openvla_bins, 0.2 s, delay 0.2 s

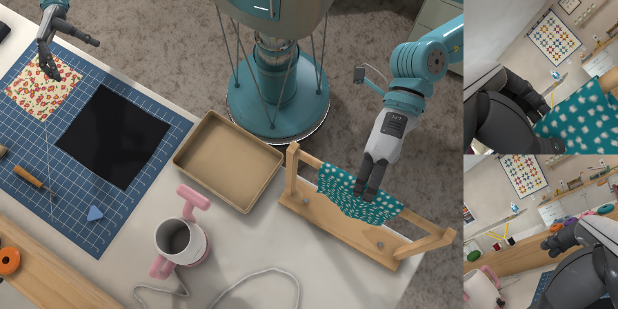R -363 -223 999, 72 70 1, -67 69 -26, 96, tips 15 -12 123, 21 106 124, 4 106 125. L 227 52 743, -14 79 60, 37 -52 77, 29, tips 16 -23 124, 21 -66 126, 4 -68 125. Camera 1088, -12 -31 -94

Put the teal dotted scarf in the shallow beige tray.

128 128 128 128 128 128 255 128 128 128 128 128 128 128 128 128 128 128 128 128 128 128 35 128 126 128 128 131 128 128 131 128
